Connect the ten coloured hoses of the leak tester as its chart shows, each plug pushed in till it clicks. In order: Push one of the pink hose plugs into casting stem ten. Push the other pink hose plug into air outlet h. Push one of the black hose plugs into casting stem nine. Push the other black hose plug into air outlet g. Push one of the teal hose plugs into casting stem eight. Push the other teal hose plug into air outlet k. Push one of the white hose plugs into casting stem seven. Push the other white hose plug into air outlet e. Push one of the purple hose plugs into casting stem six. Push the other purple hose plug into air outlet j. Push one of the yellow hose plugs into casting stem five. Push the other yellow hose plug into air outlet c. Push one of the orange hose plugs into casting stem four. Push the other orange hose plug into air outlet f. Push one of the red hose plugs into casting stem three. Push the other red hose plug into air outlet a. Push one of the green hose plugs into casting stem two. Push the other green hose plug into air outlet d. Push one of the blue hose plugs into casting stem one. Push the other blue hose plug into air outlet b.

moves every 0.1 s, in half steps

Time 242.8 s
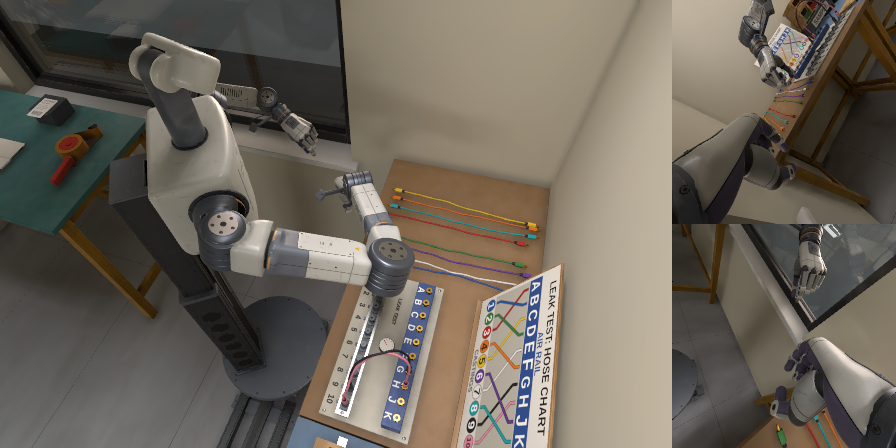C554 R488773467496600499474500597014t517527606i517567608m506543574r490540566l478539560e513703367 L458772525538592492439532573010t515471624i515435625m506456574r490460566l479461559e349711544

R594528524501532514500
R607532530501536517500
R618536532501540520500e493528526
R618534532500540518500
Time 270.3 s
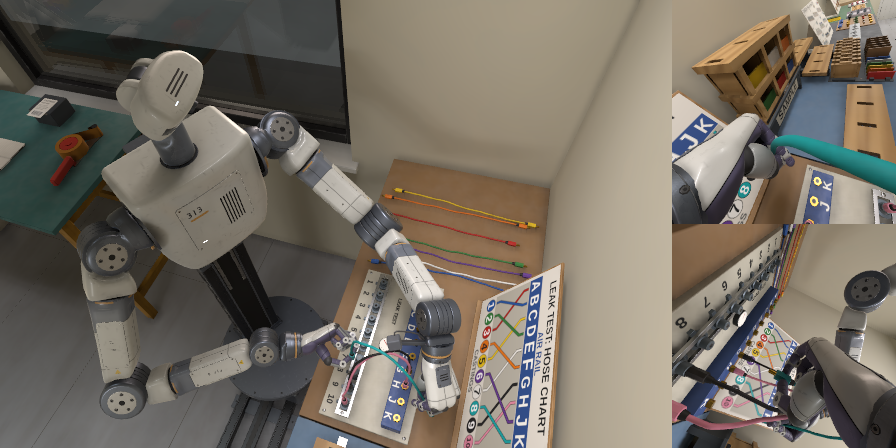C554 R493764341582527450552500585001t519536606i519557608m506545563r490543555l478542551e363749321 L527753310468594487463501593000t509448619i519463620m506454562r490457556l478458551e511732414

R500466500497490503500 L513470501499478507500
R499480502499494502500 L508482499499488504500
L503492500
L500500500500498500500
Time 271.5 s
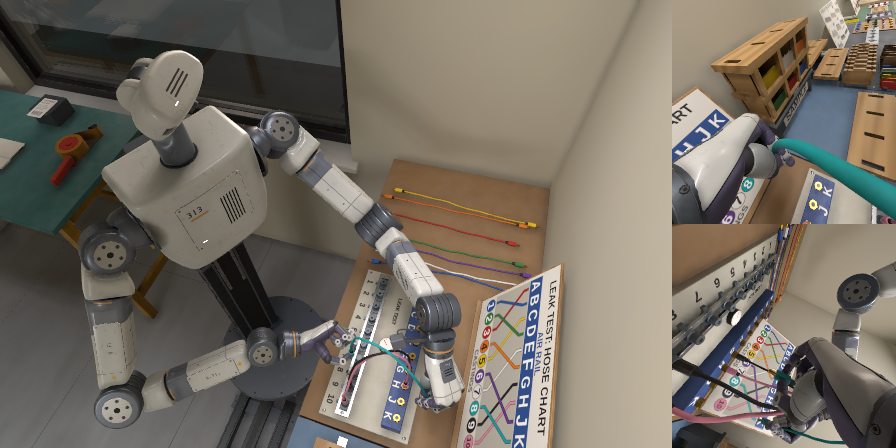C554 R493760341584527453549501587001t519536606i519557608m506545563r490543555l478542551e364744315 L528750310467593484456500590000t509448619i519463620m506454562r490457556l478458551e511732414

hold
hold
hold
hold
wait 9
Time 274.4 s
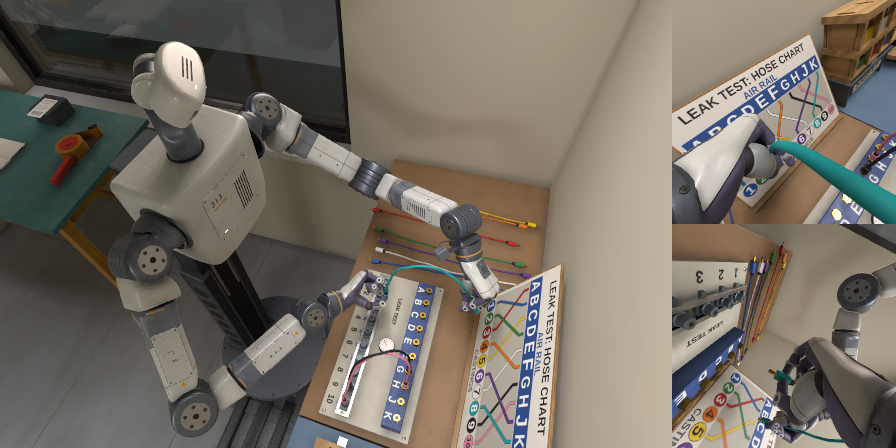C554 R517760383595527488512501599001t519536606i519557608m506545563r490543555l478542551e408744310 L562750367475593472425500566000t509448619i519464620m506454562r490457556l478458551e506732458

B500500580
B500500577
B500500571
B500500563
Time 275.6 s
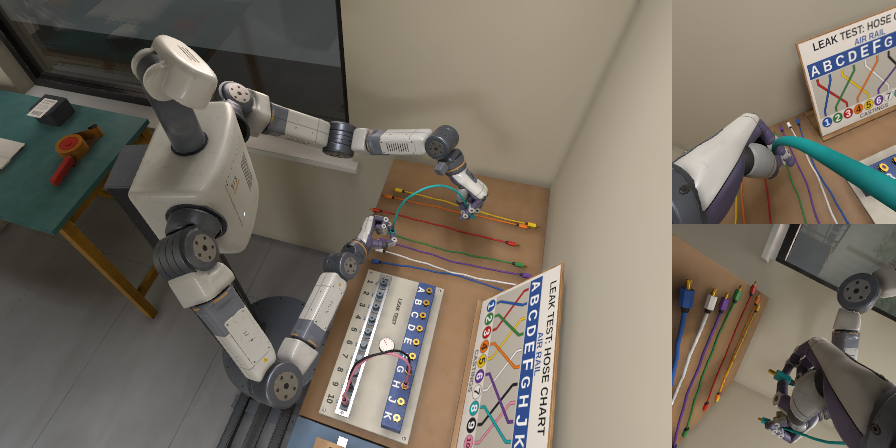C554 R524760429593527524475501597001t519536606i519557608m506545563r490543555l478542551e449744321 L571750430487593465406500535000t509448619i519464620m506454562r490457556l478458551e487732494

hold
hold
R503486487499496502500 L499506504507508495500
R508470473497490503500 L496512507513518488500
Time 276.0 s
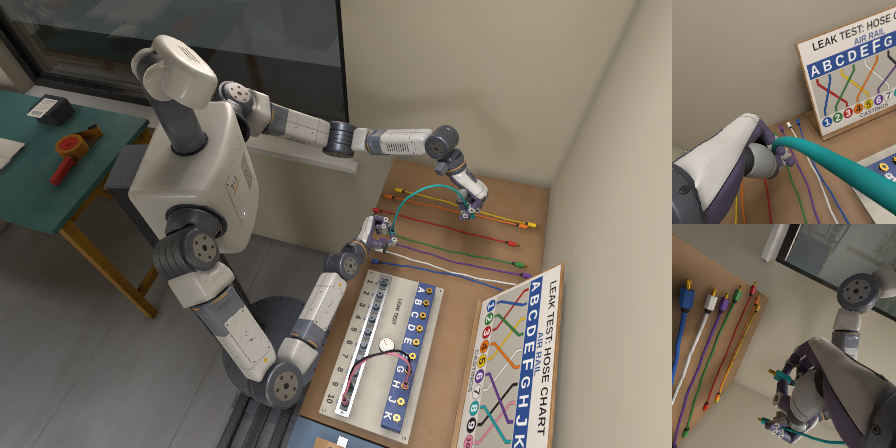C554 R524760429593528524475501597001t519536606i519557608m506545563r490543555l478542551e450743320 L571750431487593466407500536000t509448619i519464620m506454562r490457556l478458551e487732494

R514456459498486506500t502525482 L495518512520526483500
R517456456496484507500 L492522515523528480500
R517454456496484507500 L494534516524528479500
R514454459498484506500 L492550515521528479500
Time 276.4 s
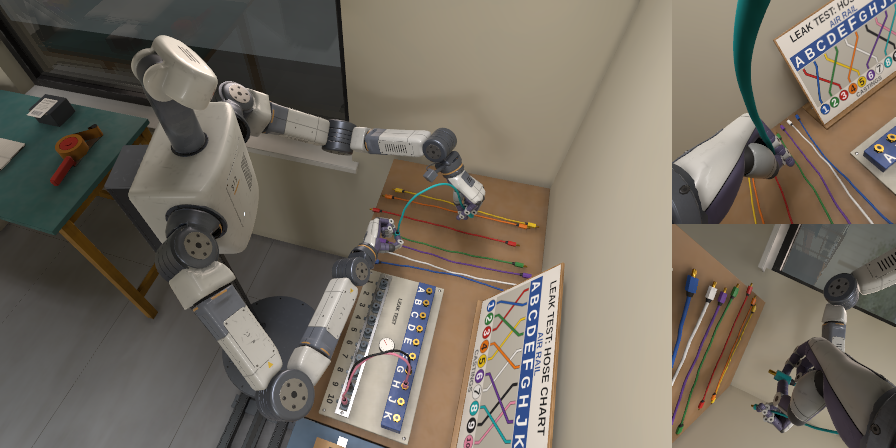C554 R526751421589532533465502594001t518536606i519557608m506545563r490543555l478542551e459724309 L570755434495598482415505552000t509448619i519464620m506454562r490457556l478458551e486732497

R515456462498486506500 L492580515519528482500
R513462464498486506500 L494602513517524483500
R513466467496488505500 L495612509515518486500t508491497i502509495
R514468469496490505500 L496606507511514491500t509487494i503512492
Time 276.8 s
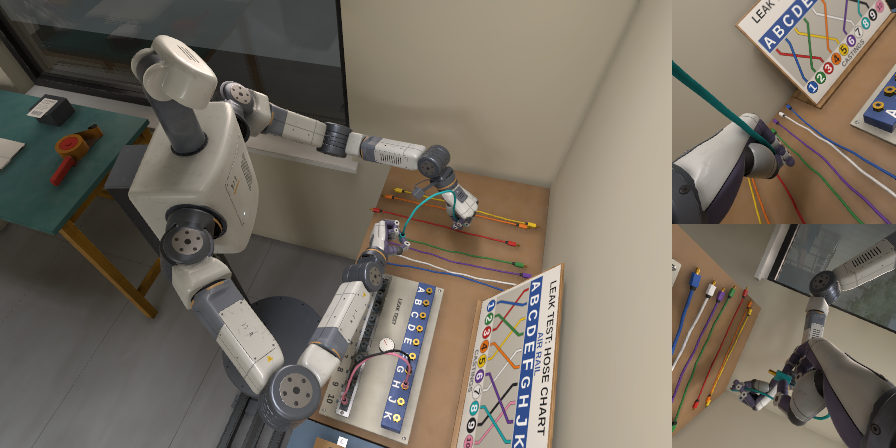C554 R529744414585535540456502590001t518536606i519557608m506545563r490543555l478542551e465702302 L570773437504600495426507566000t509448619i519463620m506454562r490457556l478458551e481737499

R510470474498490506500 L496594505508510494500t508488495i502511493r499499500
R509474478499492504500 L497582503505506494500t509487494i503512492
R507478480497492503500 L497568503504504495500t508492497i501506497
R507482483499494502500 L499558502t508494498i501504498
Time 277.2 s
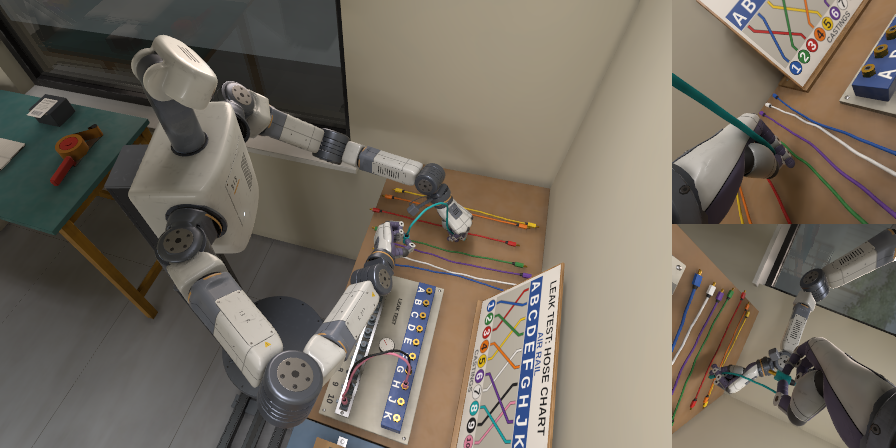C554 R530739409581538544451502587001t518536606i519557608m506545563r490543555l478542551e468684302 L569790438508600499429506571000t509447619i520465619m506454562r490457556l478458551e479740497

R506484487499496502500 L500542500
R504490490499496502500 L500534500
L500518500
hold
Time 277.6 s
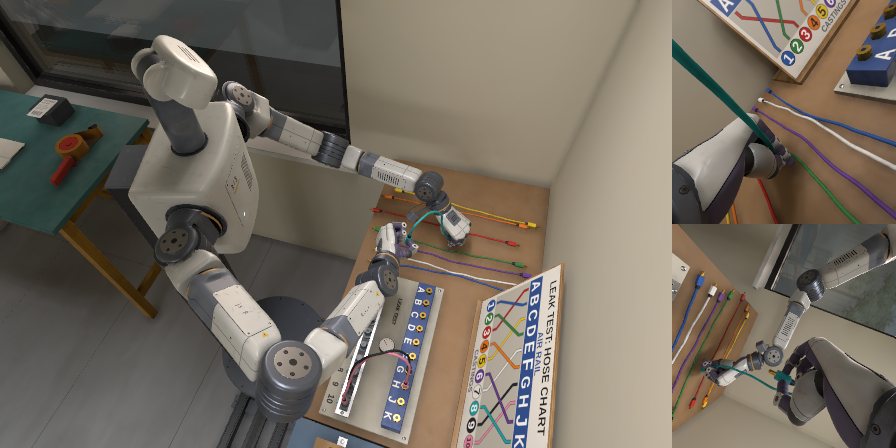C554 R531736407580539546449503586001t518536606i519557608m506545563r490543555l478542551e469677303 L569796438508600499430506571000t509448619i519464620m506454562r490457556l478458551e478742495

R499500502
hold
hold
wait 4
L501500498t508496499i501503498m500501501r500501501
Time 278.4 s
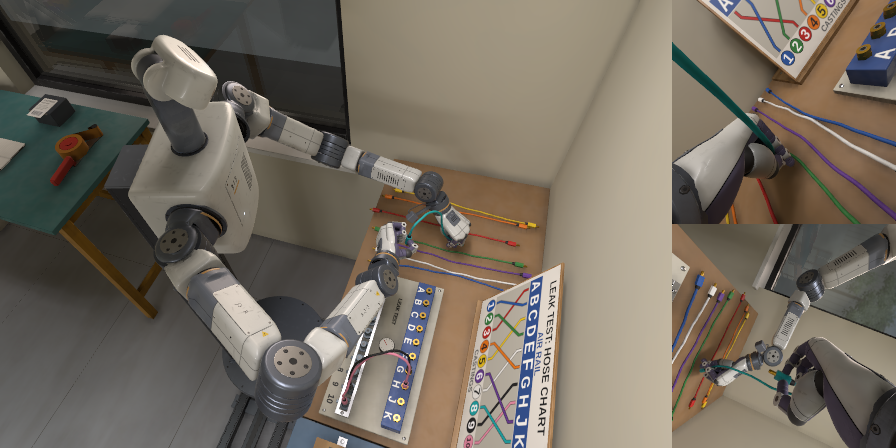C554 R531736407580539546449503586001t518536606i519557608m506545563r490543555l478542551e469677303 L569797438508600499430506571000t509448619i519464620m506454562r490457556l478458551e478742495

Lt507508503i498489503m500501505r500502504l501502502
Lt506522505i496473506m500503508r500502507l500501504
Lt506526505i496470506m500501507r500502508l501502505
Li495464507m500500507l500501504
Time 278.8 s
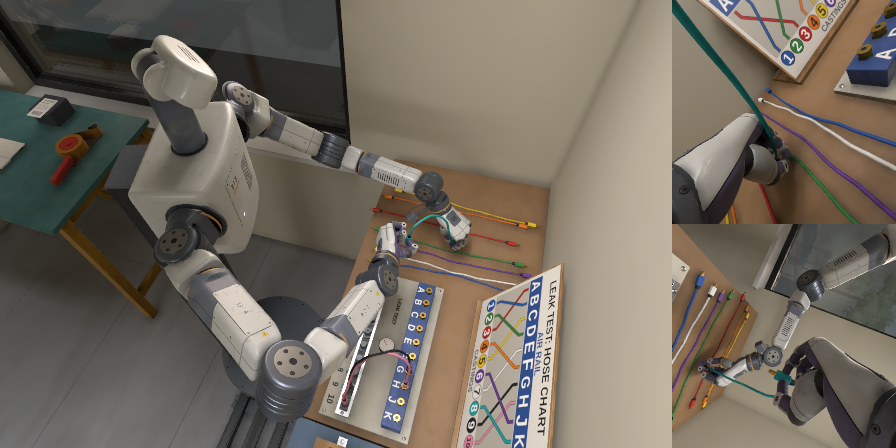C554 R531736407580539546449503586001t518536606i519557608m506545563r490543555l478542551e469677303 L569797438508600499430506571001t512466623i516442624m506457570r490460564l479460556e478742494

Li497478504m500500503l500500502
Li499494500m500500502r500500502l500500502
Li500502500m500500502
Ll500500502
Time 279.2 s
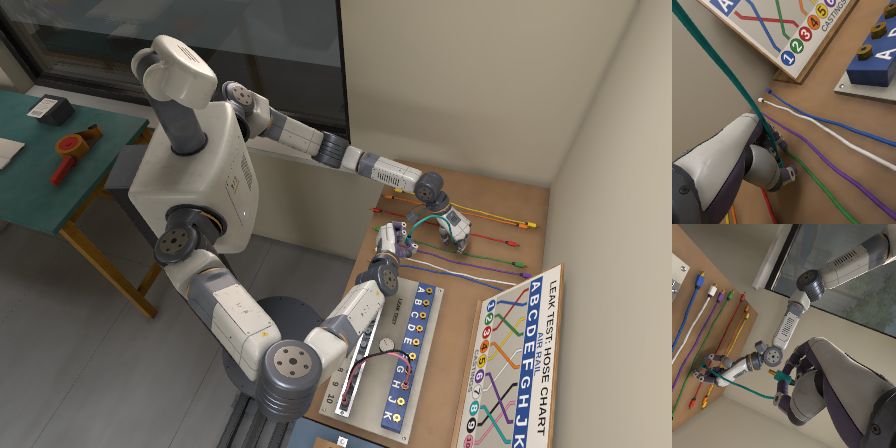C554 R531736407580539546449503586001t518536606i519557608m506545563r490543555l478542551e469677303 L569797438508600499430506571016t515475625i515430626m506457573r490460566l478461558e478742494

Li500501500
L506494505
L518486513
L531480519l501501501
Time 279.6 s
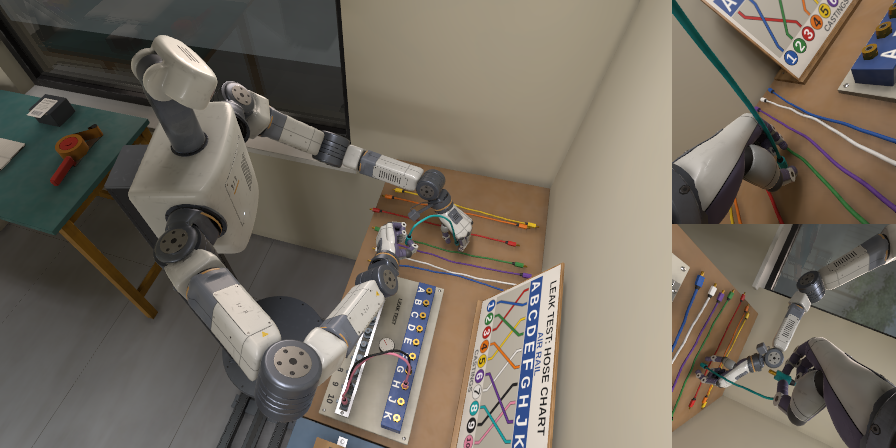C554 R531736407580539546449503586001t518536606i519557608m506545563r490543555l478542551e469677303 L571795439508600499430506571016t515475625i515431626m506457574r490460566l478460559e479741494

L532480521
L531480516
L522484514
L516488509
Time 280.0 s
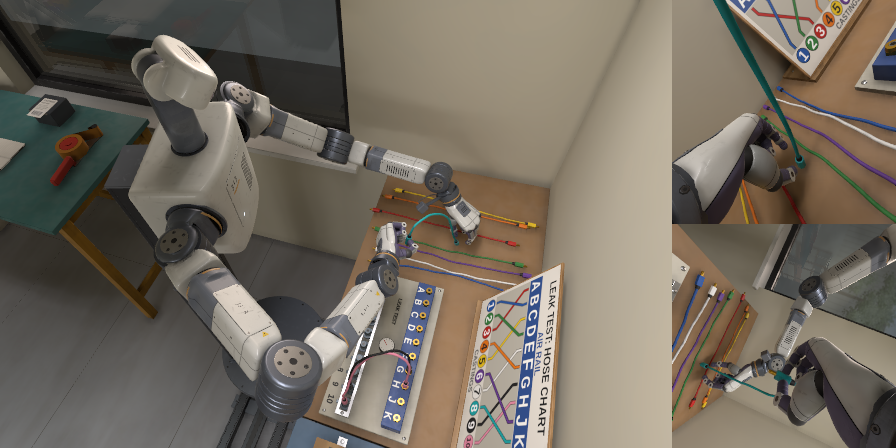C554 R531736407580539546449503586001t518536606i519557608m506545563r490543555l478542551e469677303 L577792443508600499430506571016t515475625i515431626m506457574r490460566l479461560e483737493

hold
hold
hold
L497500503506498502500
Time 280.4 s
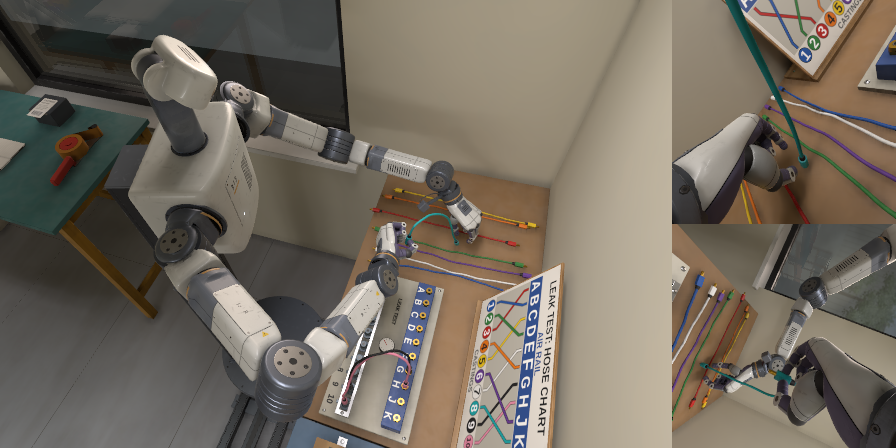C554 R531736407580539546449503586001t518536606i519557608m506545563r490543555l478542551e469677303 L577791443508600499430506571016t515475625i515431626m506457574r490460566l479461560e483736493

L493502505509498505500
L486510501510498506500
L480520493509498505500
L479522487507498504500
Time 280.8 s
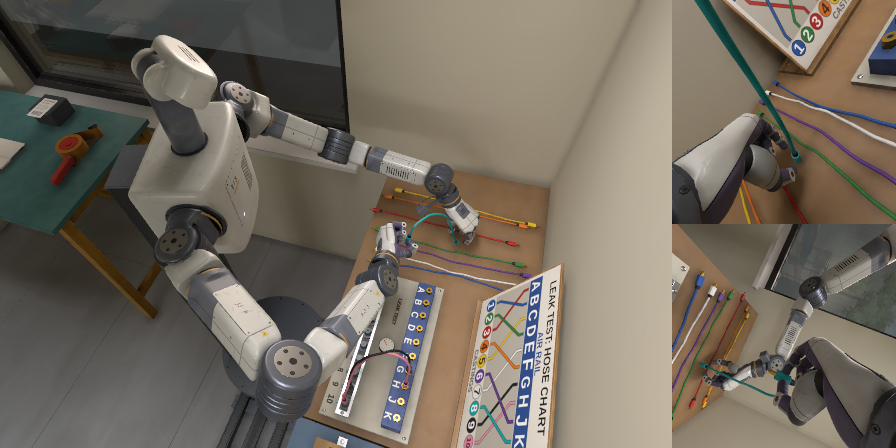C554 R531736407580539546449503586001t518536606i519557608m506545563r490543555l478542551e469677303 L574794443504600506428499570016t515475625i515431626m506457574r490460566l479461560e483736493

L484516488
L491508492
hold
hold
hold
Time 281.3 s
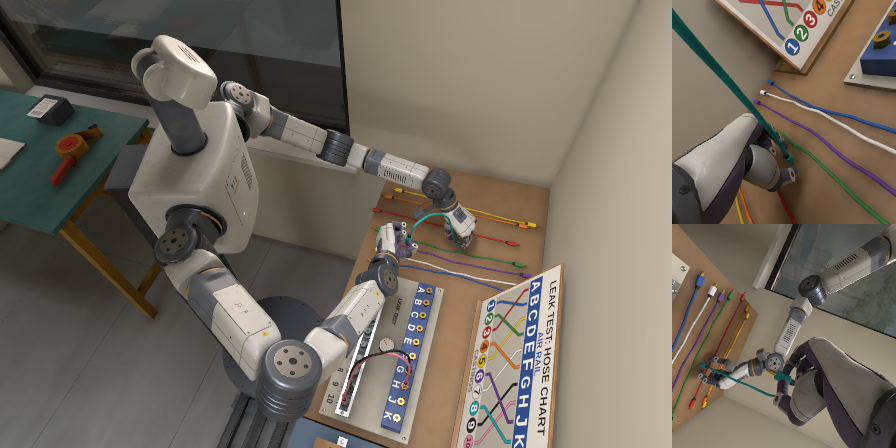C554 R531736407580539546449503586001t518536606i519557608m506545563r490543555l478542551e469677303 L573795441504600507428498570016t515475625i515431626m506457574r490460566l479461560e482738492

Lt500494500i500506500
hold
Li500506500
Lt500495500i500506500
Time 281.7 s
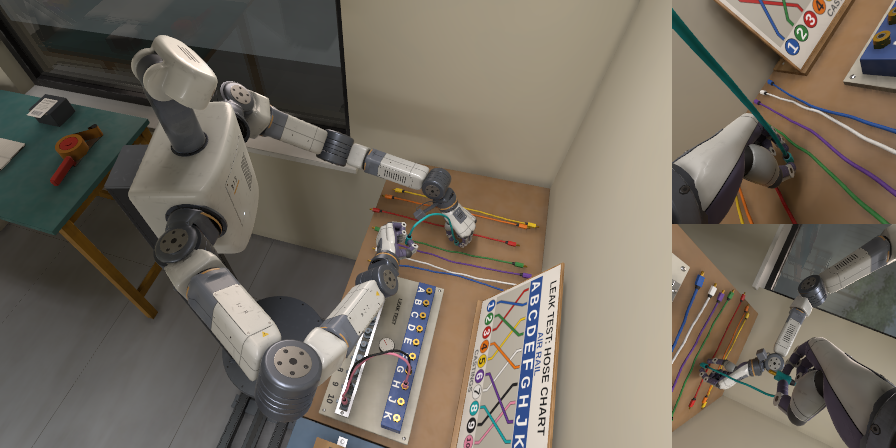C554 R531736407580539546449503586001t518536606i519557608m506545563r490543555l478542551e469677303 L573795441504600507428498570007t515469625i515437626m506457574r490460566l479461560e482738492

Lt500495500i501506500
Lt500495500i501506500
Lt500499500
Lt501494498i501507498m500500499r500500499l500500499
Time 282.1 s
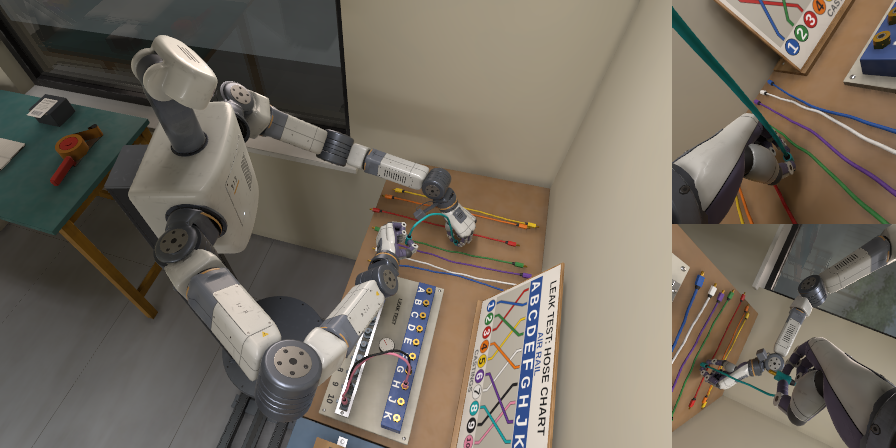C554 R531736407580539546449503586001t518536606i519557608m506545563r490543555l478542551e469677303 L573795441504600507428498570003t515467625i516441626m506456574r490460566l479461560e482738492

Lt501489496i502512495m500500497r500500497l500500497
Lt501484494i502514494l501500497
Lt501485495m500500497r500500497
Lt501485495i502514495m500500497r500500497l501499497
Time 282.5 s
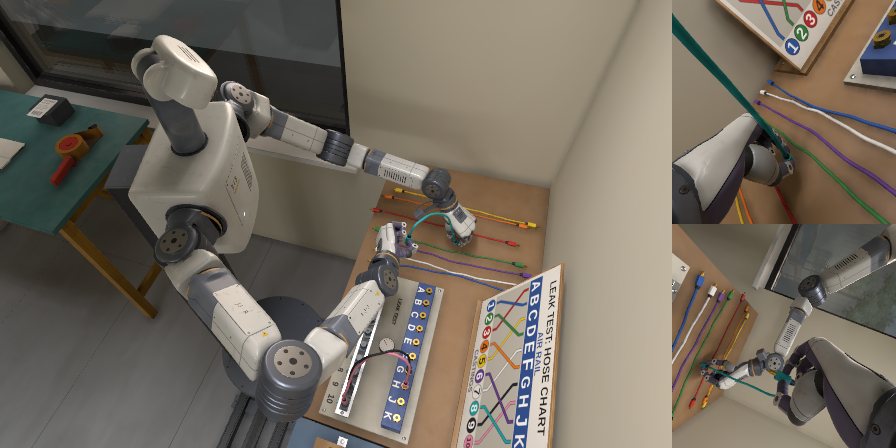C554 R531736407580539546449503586001t518536606i519557608m506545563r490543555l478542551e469677303 L573795441504600507428498570001t515466624i516442625m506456571r490460563l479461557e482738492

Lm500500497
Lt502485495m500500497r500500497
Lm500500497r500500497l500500498
L500496500
R498508509500502500500 L500476500m500500497r500499497l500500498
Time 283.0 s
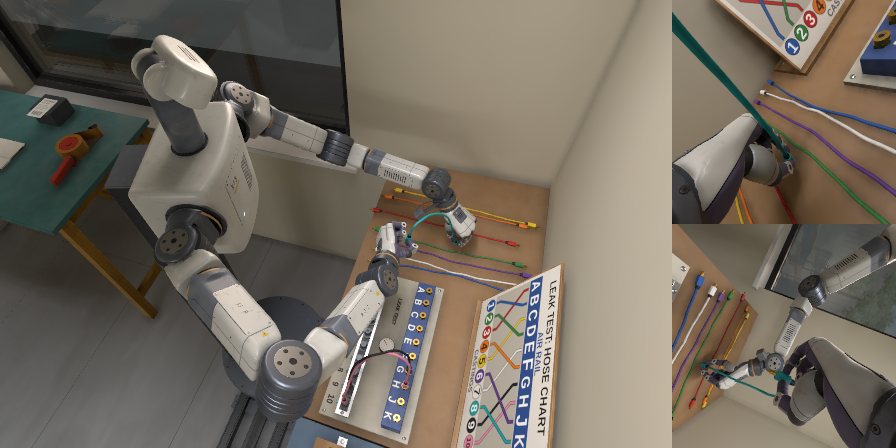C554 R531736407580539546449503586001t518536606i519557608m506545563r490543555l478542551e469677303 L573795441504600507428498570001t515465624i516442625m507456567r490460559l479460553e482738493

R493518517501506498500 L500452500
R489528528503510497500 L501422498499496502500m500500497l500499499
R486534531504512495500 L500400494493492505500
R485538535504512495500 L501382490489488506500m500499498r500499499l500499499
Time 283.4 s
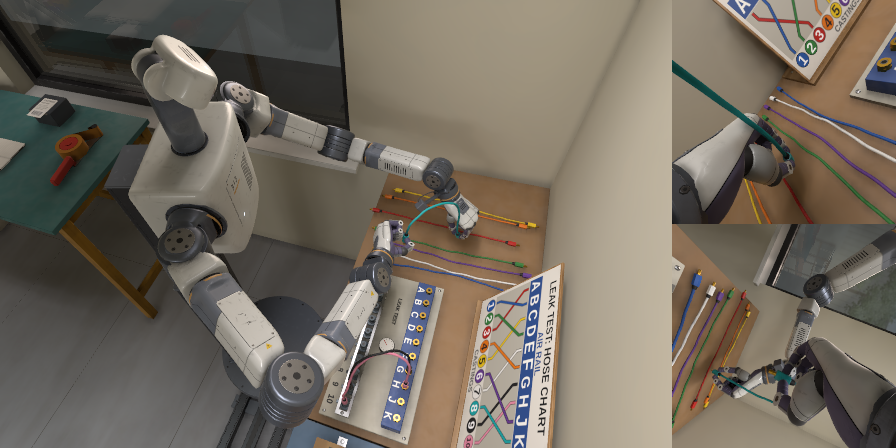C554 R530741412583537542454502589001t518536606i519557608m506545563r490543555l478542551e467692302 L573782441503600505426499568001t515465624i516442625m507456564r490459557l478459552e483735496

R484542536504514495500 L499378486486486509500e522466514
R484544542505516494500 L500382482481480513500
R484546542504516493500 L499392480475474516500r499499499l500499500
R485544538504516493500 L499424477471472517500
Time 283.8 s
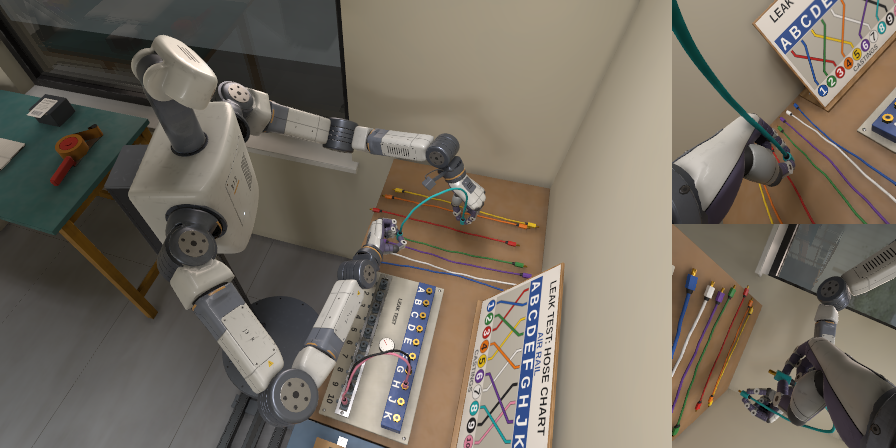C554 R527748418587534536461501592001t518536606i519557608m506545563r490543555l478542551e461719307 L572761438497600495420500560002t515465624i516442625m507455563r490458557l478459551e487730497

R487540536504514495500 L500450476471472517500
R487538533504512495500 L499476477474474514500
R488534532504512495500 L499482480477476514500
R489532528501512496500 L498488485482480511500
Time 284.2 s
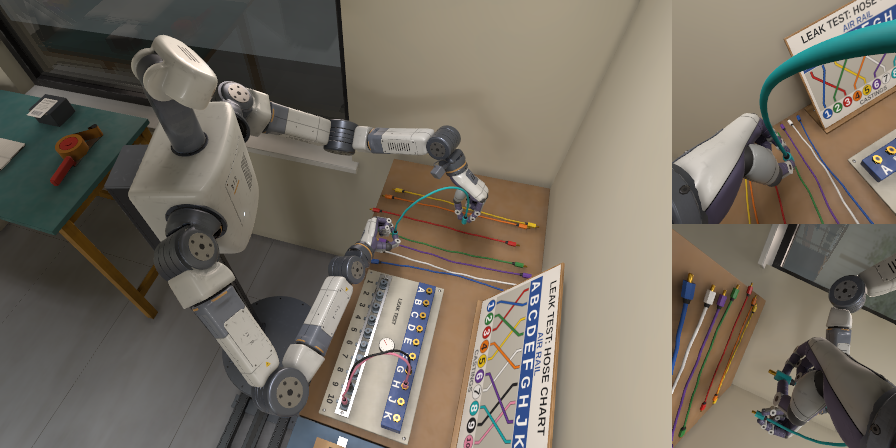C554 R525757425591530528471500596001t518536606i519557608m506545563r490543555l478542551e453738316 L572751432488596473409501542002t515465624i516442625m507455563r489458556l478458551e487730495

R489526525503510497500 L498488487484484510500
R494516516 L497494492490490505500
hold
L501500498
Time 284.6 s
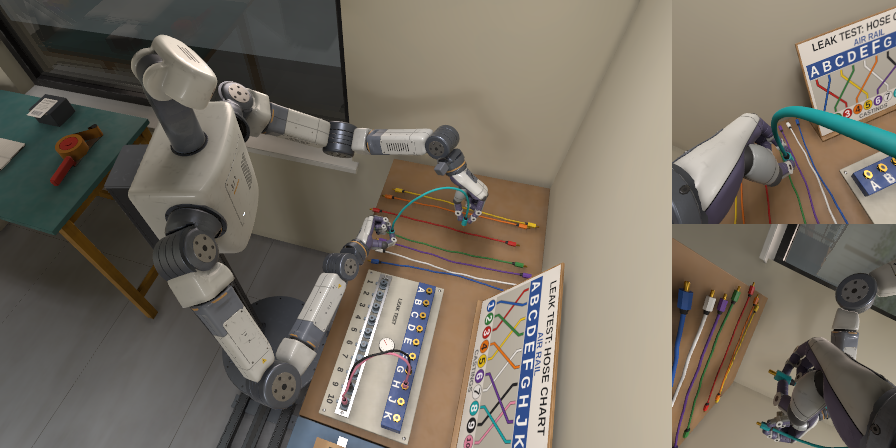C554 R523760429593528524475499597001t518536606i519557608m506545563r490543555l478542551e448745321 L571749430487593465406500535002t515465624i516442625m507455563r489458556l478458551e487731494

hold
hold
hold
B500500497
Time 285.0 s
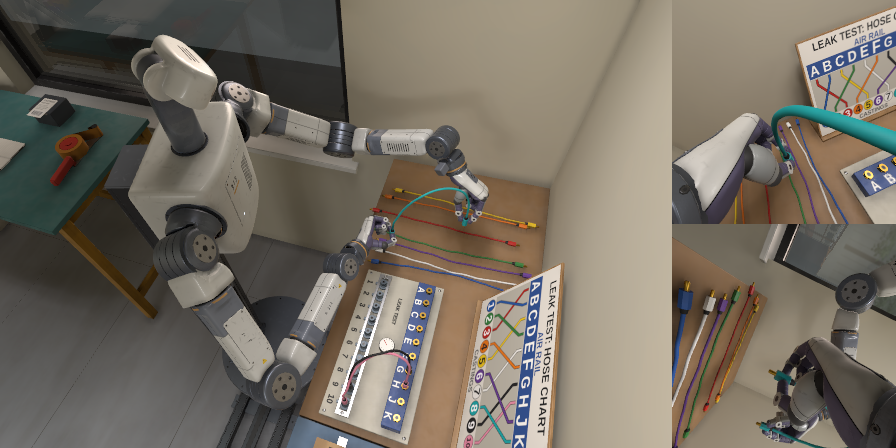C554 R523760429593528524475499597001t518536606i519557608m506545563r490543555l478542551e448745321 L571750430487593465406500535002t515465624i516442625m507455563r489458556l478458551e487731494

B500500488
B500500476
B500500464
B500500454
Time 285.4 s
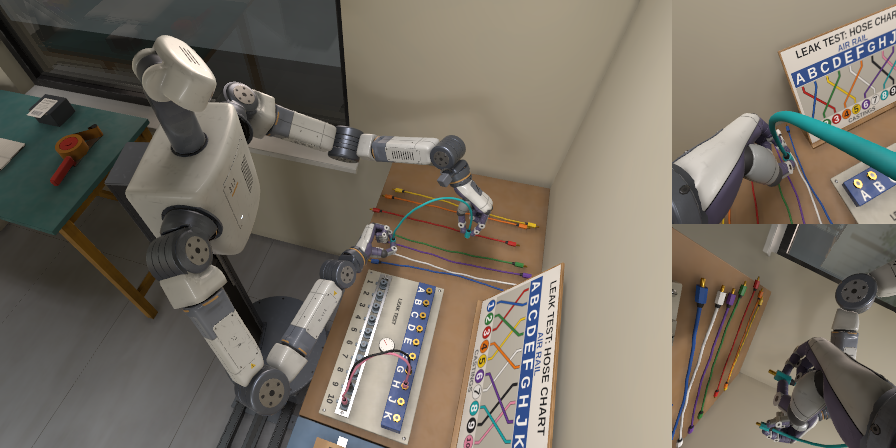C554 R523760419594528517483499598001t518536606i519557608m506545563r490543555l478542551e442745318 L571750417484593466409500542002t515465624i516442625m507455563r489458556l478458551e491731489

B500500444
B500500435
B500500428
B500500423
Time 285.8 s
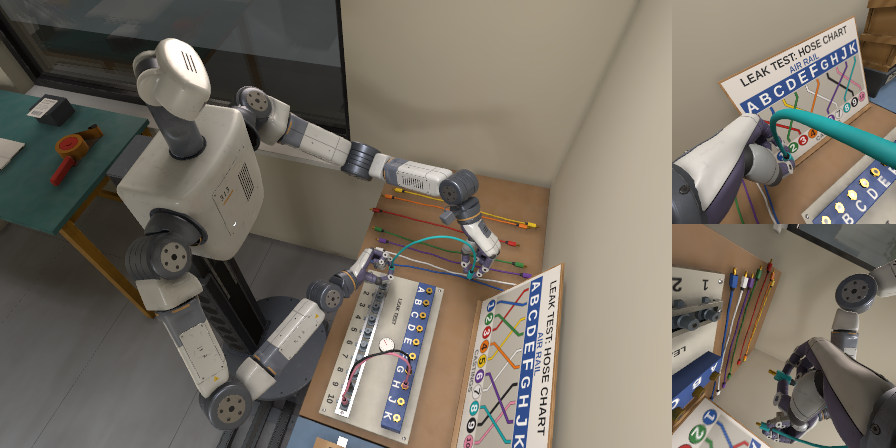C554 R520760396596528499501499600001t518536606i519557608m506545563r490543555l478542551e422745312 L567750384478593470419499558002t515465624i516442625m507455563r489458556l478458551e501731471

B500500420
B500500417
B500500418
B500500420
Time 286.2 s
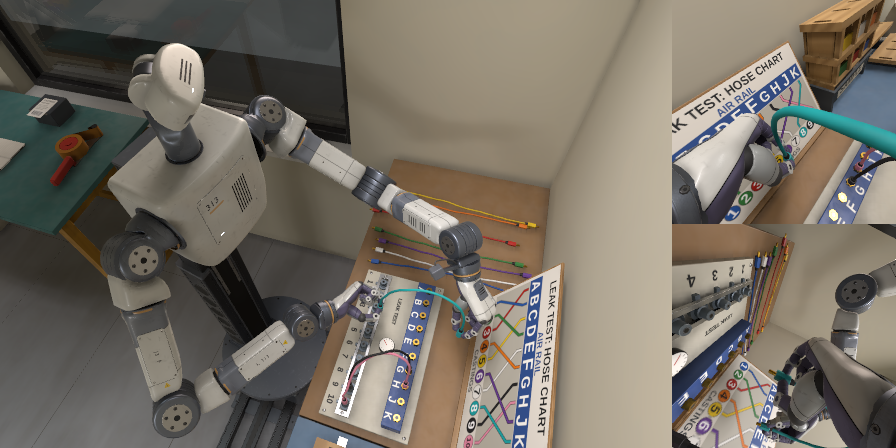C554 R512760371594528479522499598001t518536606i519557608m506545563r490543555l478542551e396745310 L555750350472593475433499574002t515465624i516442625m507455563r489458556l478458551e509731446

B500500425
B500500430
B500500437
B500500446
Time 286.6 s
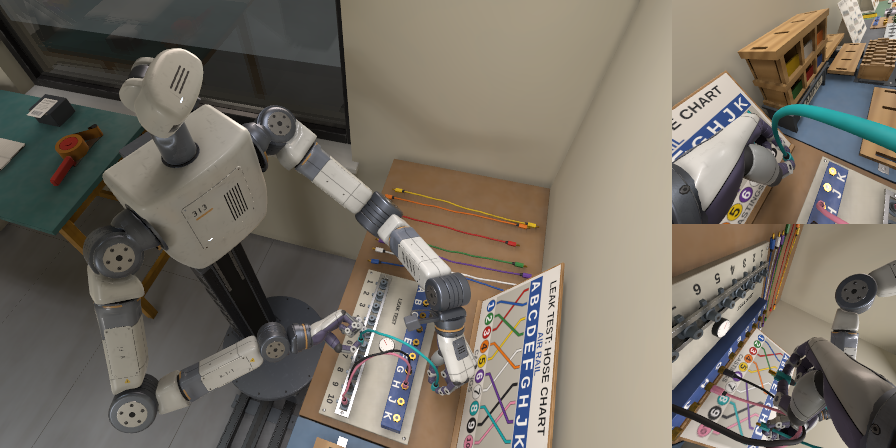C554 R499760349587528461541499591001t518536606i519557608m506545563r490543555l478542551e373745313 L537750320468593482449499586002t515465624i516442625m507455563r489458556l478458551e512731423

B500500456
B500500467
B500500479
hold
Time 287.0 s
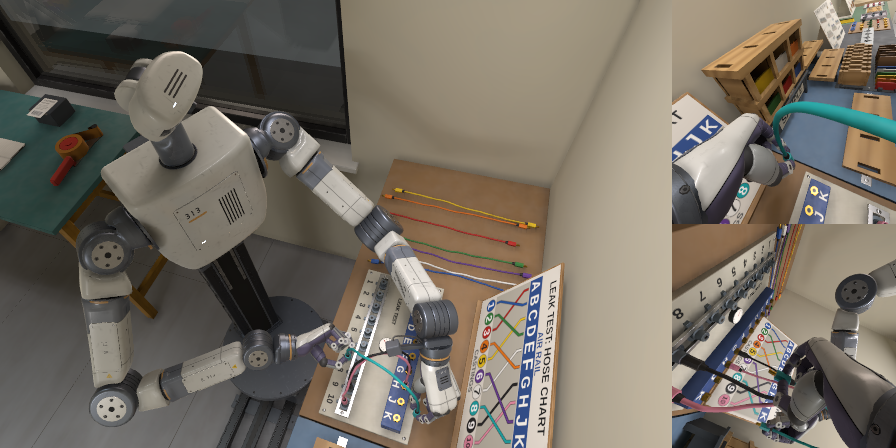C554 R490760339583528451551499586001t518536606i519557608m506545563r490543555l478542551e361745316 L525750306466593485458500591002t515465624i516442625m507455563r489458556l478458551e511731411

hold
hold
B500500499
R500504500500502500500 L500502500500504500500
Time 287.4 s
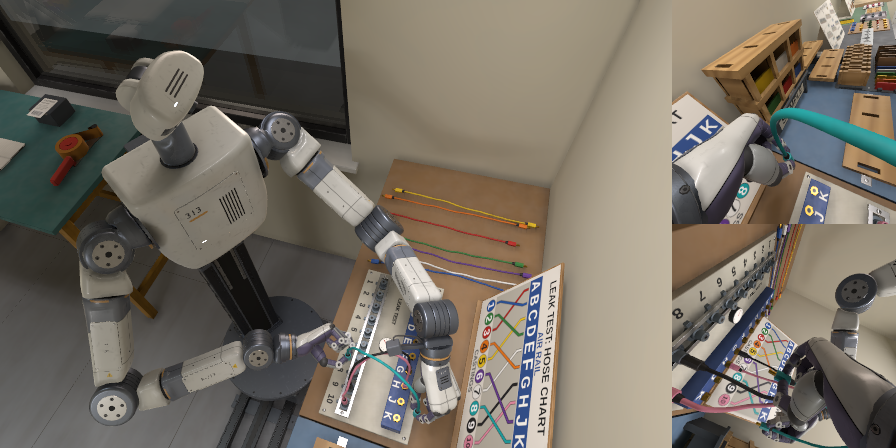C554 R490760339583528451551499586001t518536606i519557608m506545563r490543555l478542551e361745316 L525750306466593485458500591002t515465624i516442625m507455563r489458556l478458551e511731411

R503524503500508500500 L499514502500518500500
R505544507500516500500 L499524504500532500500
R506556511500520500500 L498534509499544502500
R508554509497520500500 L498536509499548502500
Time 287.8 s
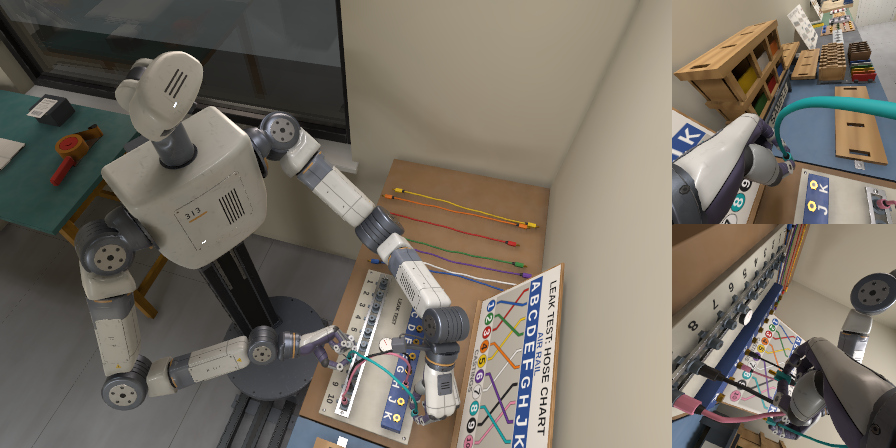C554 R491768340577528443559499581001t518536606i519557608m506545563r490543555l478542551e361753326 L525755307463593493480500598002t515465624i516442625m507455563r489458556l478458551e511730410

R506552508497516500500 L498538509499548502500
R505548507500512500500 L495536506500544500500
R503544503500508500500 L485540508500538500500
R504538501500506500500 L474544512500530500500
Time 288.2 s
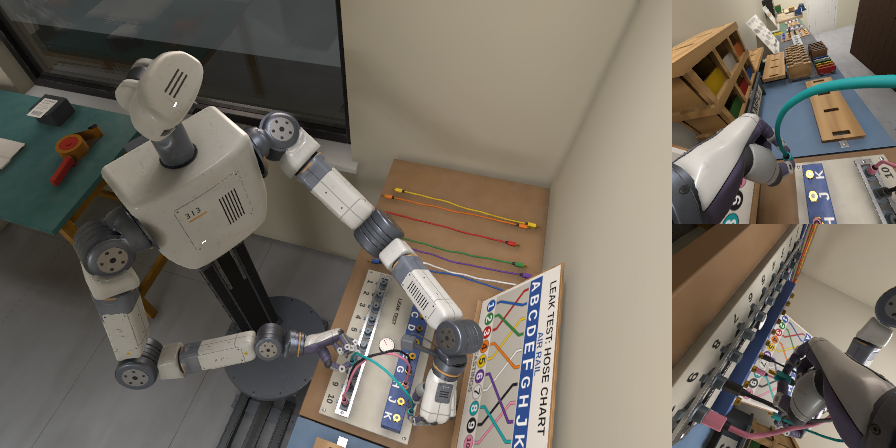C554 R492777341573528437565500576001t518536606i519557608m506545563r490543555l478542551e361760340 L523762309462593503508500600002t515465624i516442625m507455563r489458556l478458551e510726405

R504534501 L467552516500516500500
R504530501 L466556515
R503526500 L475554510
R501522498 L485548505
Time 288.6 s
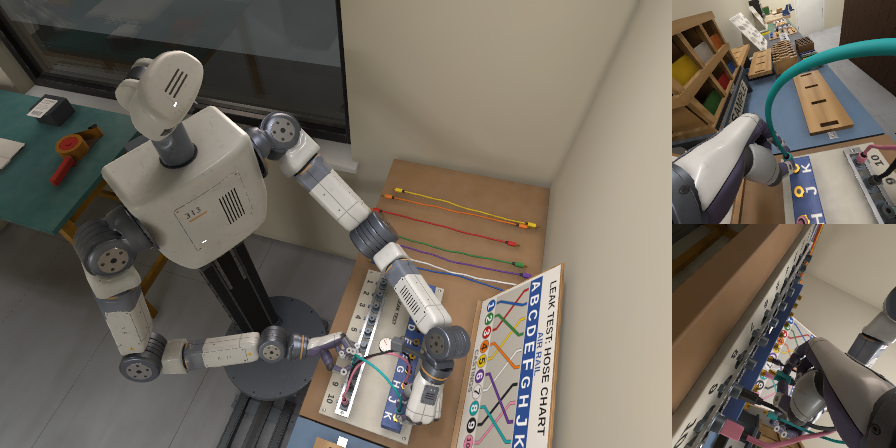C554 R493783341572528437566500575001t518536606i519557608m506545563r490543555l478542551e361762344 L517773312463593505513500599002t515465624i516442625m507455563r489458556l478458551e507732407

R501516498 L494540500
R501514498 L497530500
L500516500
hold
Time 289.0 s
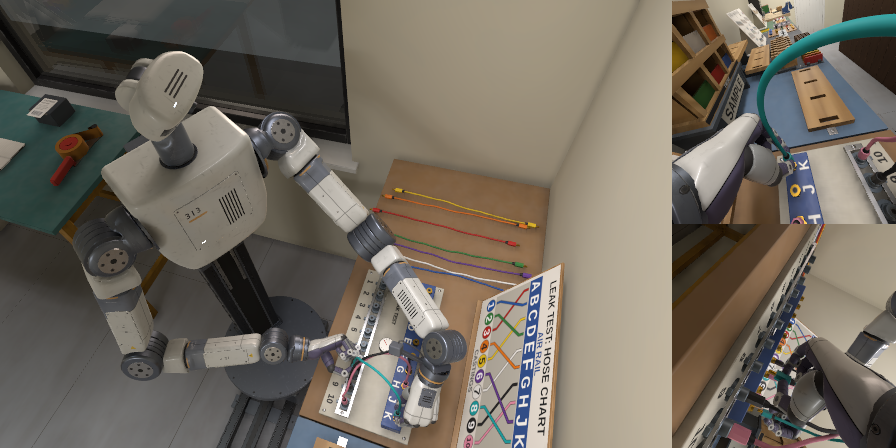C554 R493785341572528437566500575001t518536606i519557608m506545563r490543555l478542551e362762345 L517778312462593505513500599002t515465624i516442625m507455563r489458556l478458551e506734407

R500500500
hold
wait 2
R500508497498500496500 L500506500498500496500
R498514499495500493500 L498510499498500490500
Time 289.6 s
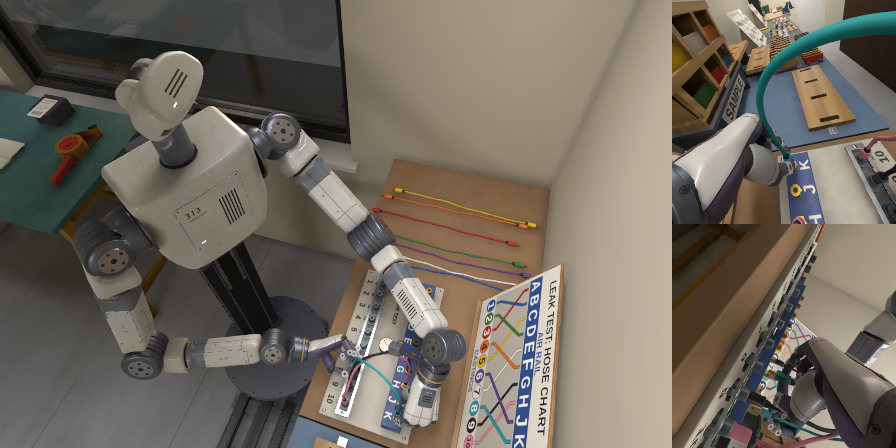C554 R493786340573526436566499575001t518536606i519557608m506545563r490543555l478542551e362762346 L517779312464593504513500599002t515465624i516442625m507455563r489458556l478458551e506734407

R498516499495500493500 L498510499498500490500
R500508500 L500506500
R498510499497500497500 L500506500498500496500
R499514502497500497500 L497510500498500496500
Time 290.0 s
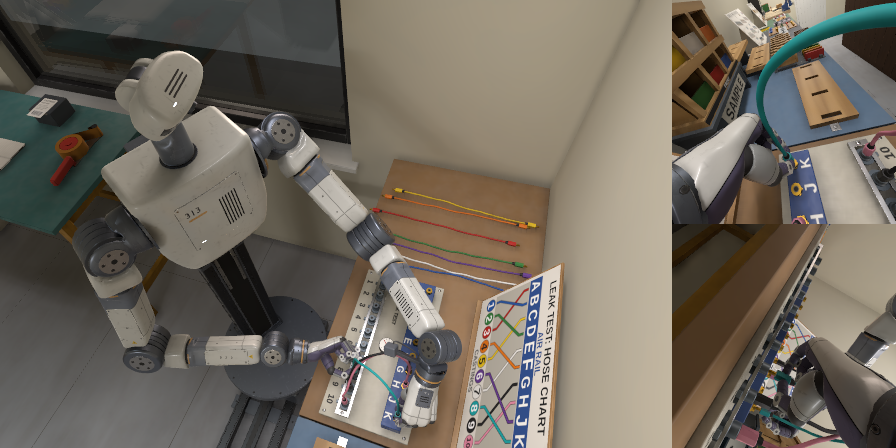C554 R493788340573522436566499575001t518536606i519557608m506545563r490543555l478542551e361764350 L517780312468595503513501599002t515465624i516442625m507455563r489458556l478458551e505735408

R499512502
R500508500498502499500
hold
R500504497500500500500
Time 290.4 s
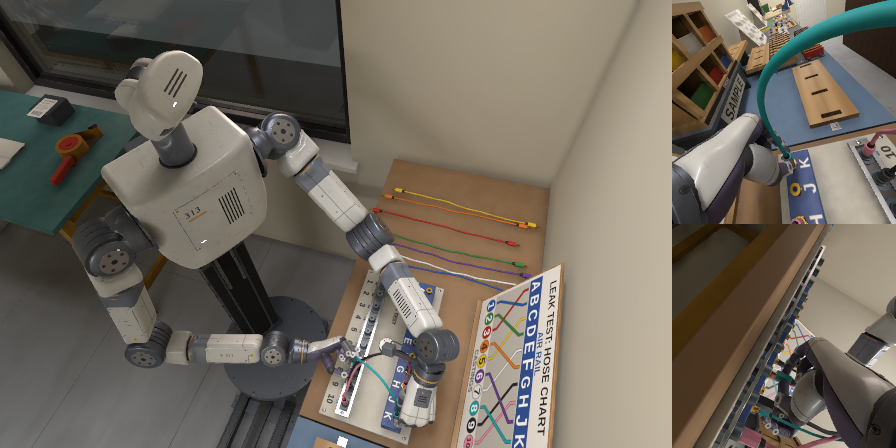C554 R493789340573521435566499575000t517536606i519557608m506545563r490543555l478542551e361764353 L516781312469595503513501599002t515465624i516442625m507455563r489458556l478458551e505736409

R500504497
hold
hold
hold
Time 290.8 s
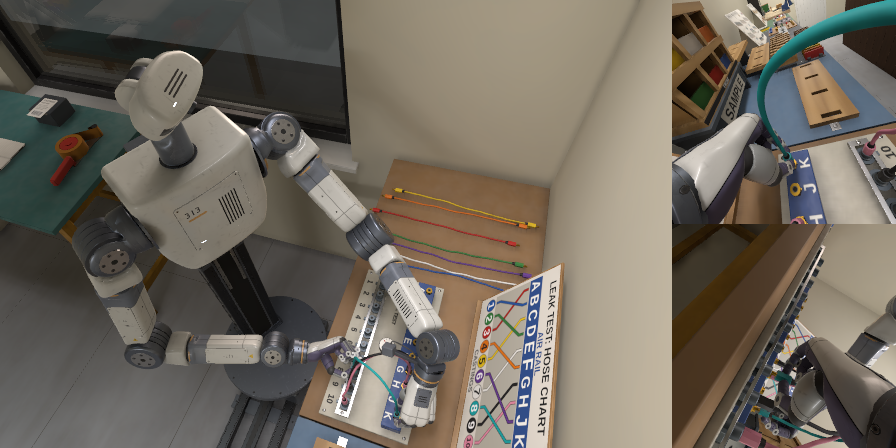C554 R493789340574521436566499575000t517536606i519557608m506545563r490543555l478542551e361764353 L516781312469595503513501599002t515465624i516442625m507455563r489458556l478458551e505736409

L503504500
hold
hold
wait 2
L500504500503500500500t503476491i505525489m500500501r500500501
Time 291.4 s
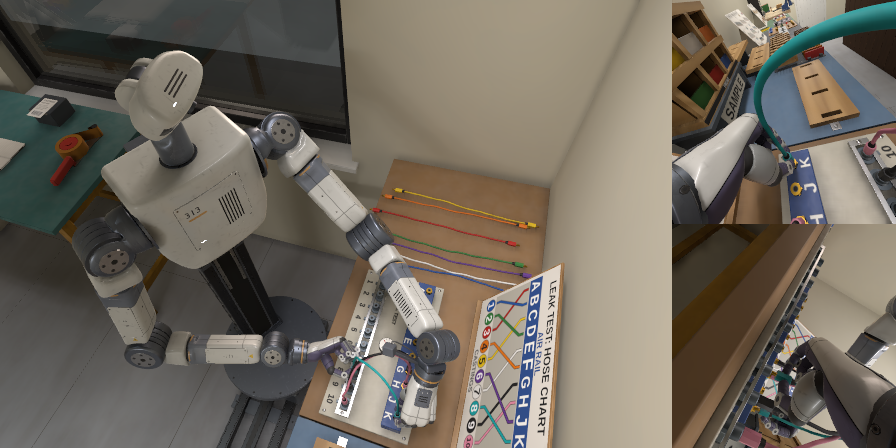C554 R493789340574521436566499575000t517536606i519557608m506545563r490543555l478542551e361764353 L517781312469595503513501599002t515465624i516442625m507455563r489458556l478458551e505736409

Lt505464482i508536479
Lt506461479i509539476r500499500
Lm500500499
hold
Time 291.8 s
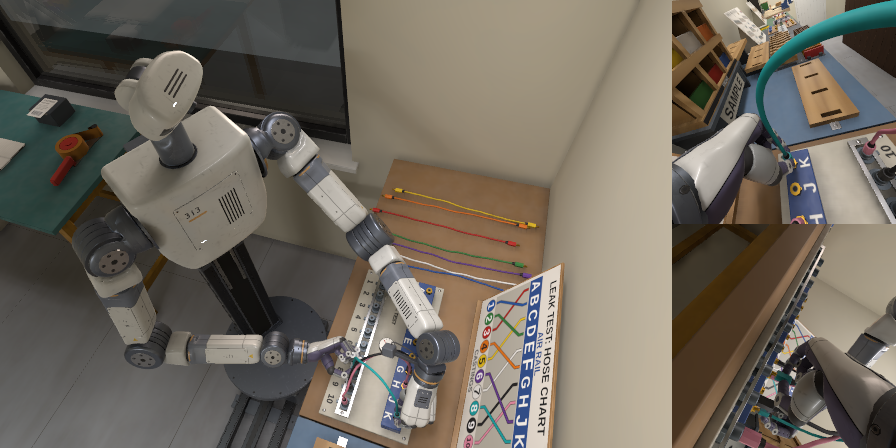C554 R493789340574521436566499575000t517536606i519557608m506545563r490543555l478542551e361764353 L516781312469595504513500599000t515464624i516442625m507455564r490457557l478458551e505735408

hold
Lr500500499
R498510496501500498500 L502512501
R497518492503500497500 L500520503
R496524489 L500526503
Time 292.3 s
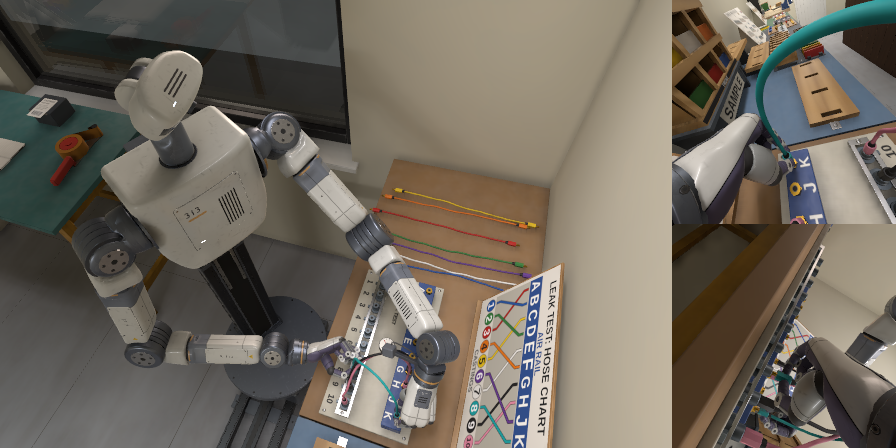C554 R493789340574520436566497575000t517536606i519558608m506545563r490543555l478542551e361764354 L516782312469595503513501599000t515463624i516442625m507455563r490457556l478458551e505736408

R496526486 L500530503
R496528486 L502532504
R495530485 L503536505
R496534483 L502536504
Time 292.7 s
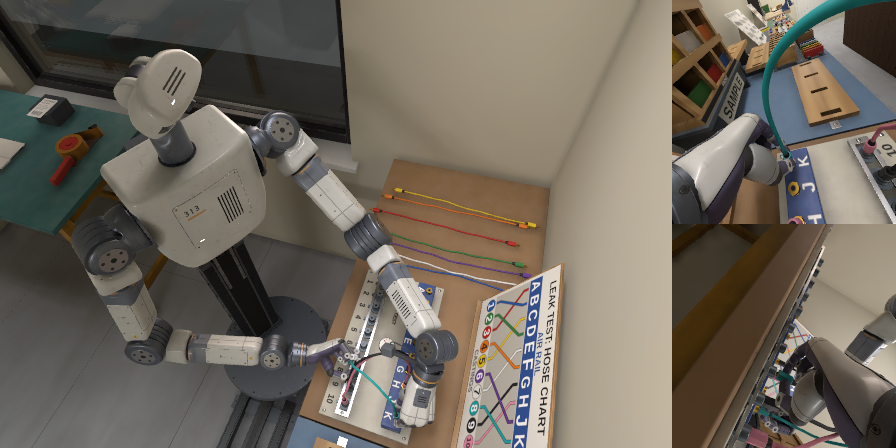C554 R492791340575519436565496576000t515537605i518558608m506545563r490543555l478542551e361765355 L516783312469595502513502599000t516463623i516441625m507455563r490457556l478458551e504736408

R496534483 L500538503
R497532482 L502532504
R495524482 L502532507
R493520483t506521486 L503532505
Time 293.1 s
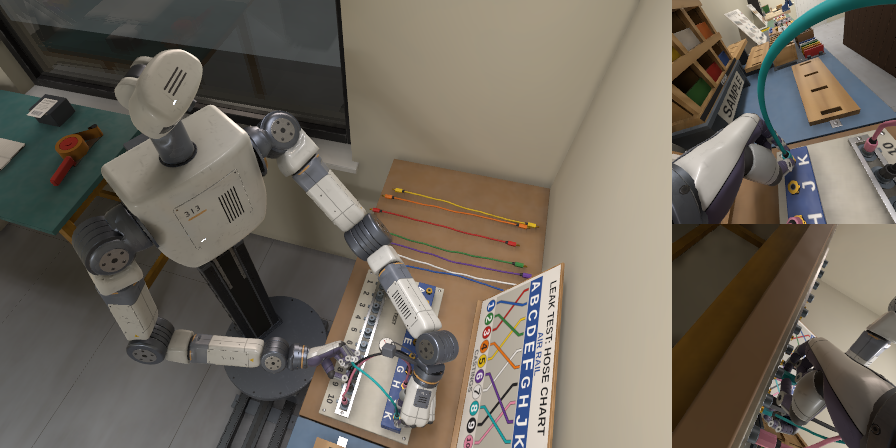C554 R493793339575520436566496575000t515539603i518560609m506545563r490543555l478542551e362765355 L516784312469595502513502599000t516463623i516441626m507455563r490457556l478458551e504736408

R491520486
R492520491 L503528503
R495520493t506520487i507470477 L500522503
R497518492 L500516500
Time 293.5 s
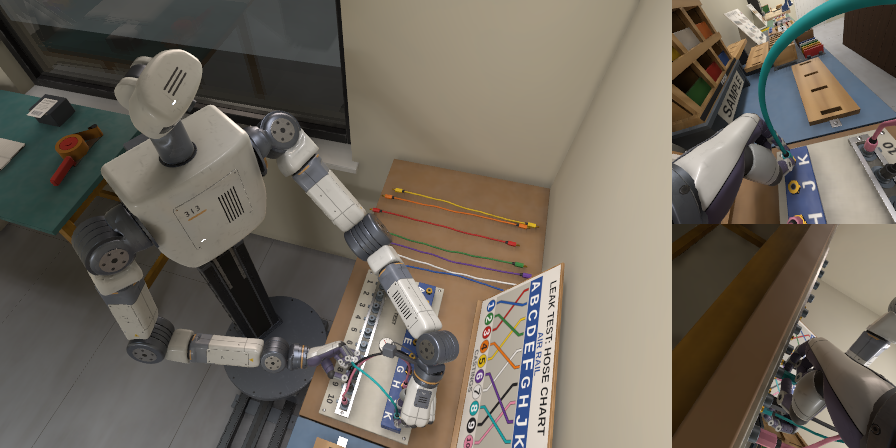C554 R492793339574520436566496575000t515540603i518561609m506545563r490543555l478542551e362765356 L517784312469595502513502599000t516462623i516441626m507455563r490457556l478458551e504736408

R499516492 L500510500
R500508494
R498498499
R500498500 L500510500
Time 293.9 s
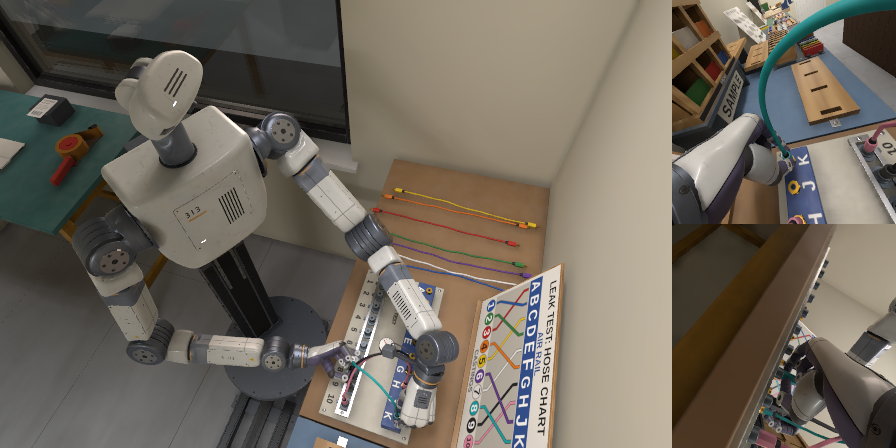C554 R493793339574521436566497575000t516539604i518560609m506545563r490543555l478542551e361765355 L516784312469595503513501599000t516463623i516441626m507455563r490457556l478458551e504736408

L500510500
R498500499
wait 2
L500504500
L502500501500500500500
